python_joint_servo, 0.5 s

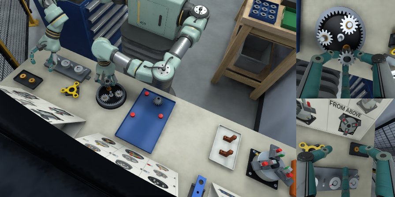R joints 82 67 -77 124 -157 104 -51, 523 -369 161, 56 -18 -81, -27 -96 3, 77, tips 0 -46 146, 40 23 146, -40 23 147. L joints 82 2 -85 96 -136 116 19, 415 -85 80, -1 -1 -100, 81 -59 -1, 36, tips 0 31 146, 21 -12 146, -20 -12 146. Torso joints 379. Base. Camera 886 322 896, -50 -18 -85, -44 89 7
right.servo_j([1.425, 1.161, -1.344, 2.166, -2.748, 1.823, -0.897])
right.gripper.move(0.077)
right.move_thumb(0.000, -0.046, 0.146)
right.move_index(0.040, 0.023, 0.146)
right.move_middle(-0.040, 0.023, 0.147)
left.servo_j([1.438, 0.029, -1.490, 1.684, -2.366, 2.030, 0.334])
left.gripper.move(0.036)
left.move_thumb(0.000, 0.031, 0.146)
left.move_index(0.021, -0.012, 0.146)
left.move_middle(-0.020, -0.012, 0.146)
torso.move(0.379)
base.move(0.000, 0.000, 0.000)

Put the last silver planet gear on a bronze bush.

right.servo_j([1.425, 1.162, -1.344, 2.167, -2.747, 1.822, -0.896])
right.move_thumb(0.000, -0.047, 0.146)
right.move_middle(-0.040, 0.024, 0.147)
left.servo_j([1.398, 0.047, -1.478, 1.648, -2.340, 1.998, 0.296])
left.gripper.move(0.021)
left.move_thumb(0.000, 0.010, 0.138)
left.move_index(-0.003, 0.002, 0.133)
left.move_middle(0.003, 0.002, 0.132)
